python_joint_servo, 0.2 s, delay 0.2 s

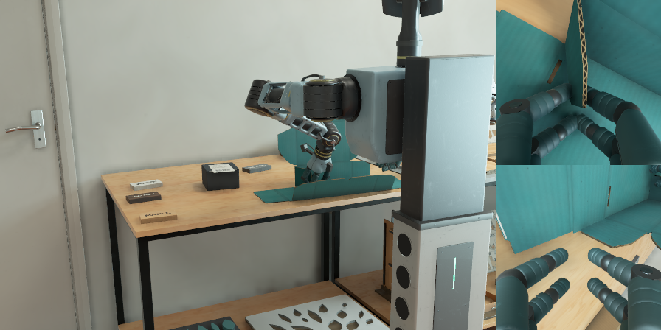R joints 59 51 -70 60 124 -61 -93, 587 -271 54, 24 69 -69, 4 70 71, 19, tips 19 -18 131, 19 17 131, -19 18 131, -19 -18 131. L joints 89 17 -117 94 -125 61 27, 524 38 23, 46 2 -89, 37 -91 17, 0, tips 19 1 129, 19 -12 130, -19 -7 127, -19 3 129. Torso joints 691. Base. Camera -1174 869 545, 92 -32 -23, -33 -94 -3
right.servo_j([1.021, 0.891, -1.228, 1.046, 2.164, -1.062, -1.629])
right.gripper.move(0.019)
right.move_thumb(0.019, -0.018, 0.131)
right.move_index(0.019, 0.017, 0.131)
right.move_middle(-0.019, 0.018, 0.131)
right.move_ring(-0.019, -0.018, 0.131)
left.servo_j([1.550, 0.292, -2.048, 1.637, -2.173, 1.073, 0.479])
left.gripper.move(0.000)
left.move_thumb(0.019, 0.001, 0.129)
left.move_index(0.019, -0.012, 0.130)
left.move_middle(-0.019, -0.007, 0.127)
left.move_ring(-0.019, 0.003, 0.129)
torso.move(0.691)
base.move(0.000, 0.000, 0.000)

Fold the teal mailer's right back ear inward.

right.servo_j([1.090, 0.755, -1.280, 0.953, 2.135, -1.033, -1.582])
right.gripper.move(0.020)
right.move_thumb(0.019, -0.018, 0.130)
right.move_index(0.019, 0.018, 0.131)
left.servo_j([1.525, 0.274, -2.059, 1.614, -2.186, 1.059, 0.489])
left.move_thumb(0.019, -0.017, 0.118)
left.move_index(0.019, 0.018, 0.112)
left.move_middle(-0.019, 0.017, 0.113)
left.move_ring(-0.019, -0.024, 0.110)
torso.move(0.689)
